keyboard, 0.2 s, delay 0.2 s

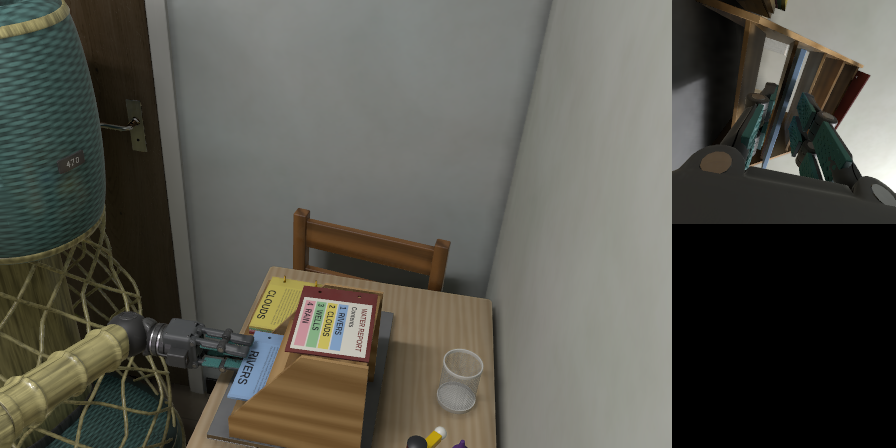R -140 868 869, 98 -1 -18, -1 -100 0, 26. Camera 974, 3 55 84, 100 -5 0

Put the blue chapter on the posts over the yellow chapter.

> d1 s1
